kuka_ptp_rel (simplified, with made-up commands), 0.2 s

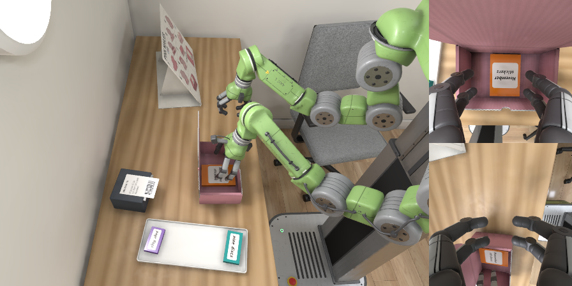R joints 24 -29 86 62 129 142 -76, 457 -345 123, 17 0 -98, -98 1 -17, 36, tips 18 -26 131, 18 26 130, -18 26 131, -18 -26 131. L joints -41 7 48 65 120 131 -102, 508 -114 106, 32 -1 -95, -2 -100 1, 88, tips 18 50 147, 18 -54 147, -18 -51 147, -18 51 147. Torso joints 677. Base. Camera 611 474 976, -7 -61 -79, -100 6 5

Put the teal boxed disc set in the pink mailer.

R: PTP_REL {A1 -0.01, A2 0.23, A3 -0.14, A4 -0.17, A5 0.04, A6 -0.06, A7 0.06}
R: GRIP(35.8)
L: PTP_REL {A1 3.47, A2 -6.84, A3 4.94, A4 4.19, A5 -1.57, A6 3.66, A7 -4.80}
L: GRIP(72.9)
L: SET_thumb({thumb_x 0.0, thumb_y -1.0, thumb_z 0.0})
L: SET_index({index_x 0.0, index_y 6.1, index_z 0.0})
L: SET_middle({middle_x 0.0, middle_y 6.5, middle_z -0.2})
L: SET_ring({ring_x 0.0, ring_y -6.4, ring_z -0.1})
